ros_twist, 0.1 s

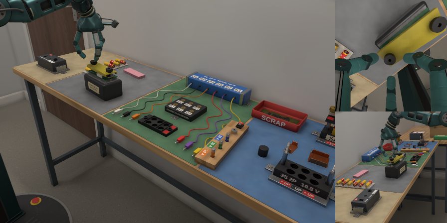R 135 461 946, 0 -5 -100, 13 -99 5, 52, tips 0 -35 152, 29 17 152, -29 17 152. Base. Camera 917 -247 1272, -45 74 -49, 85 53 2

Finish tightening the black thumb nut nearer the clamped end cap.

twist: {linear: {x: -0.015, y: -0.113, z: 0.127}, angular: {x: 0.00, y: 0.00, z: 0.00}}
gripper: {position: 0.059}
thumb: {thumb_x: 0.000, thumb_y: 0.000, thumb_z: 0.000}
index: {index_x: 0.000, index_y: 0.000, index_z: 0.000}
middle: {middle_x: 0.000, middle_y: 0.000, middle_z: 0.000}
cmd_vel: {linear: {x: 0.000, y: 0.000}, angular: {z: 0.00}}
